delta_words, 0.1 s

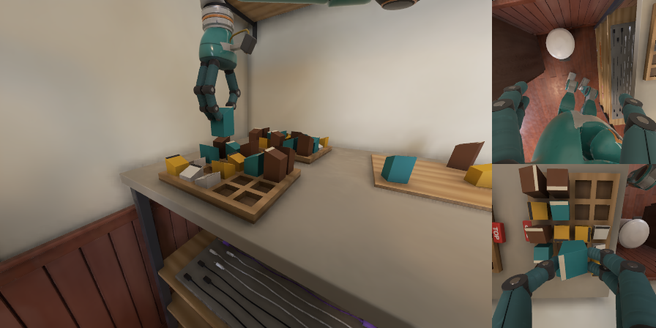R -53 16 384, 0 100 -1, -52 -1 -85, 33, tips 0 -25 145, 12 25 147, -12 25 147. L -236 -90 15, -1 100 1, 71 0 70, 126, tips 0 75 145, 12 -74 147, -12 -74 147. Base. Head -26 20. Camera 976, 0 34 94, 100 0 0

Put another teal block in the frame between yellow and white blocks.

R left 38 down 29 away 2 cw 3 close 15t500510497i500492498m500492498 L right 0 tipaway 0 B500500500
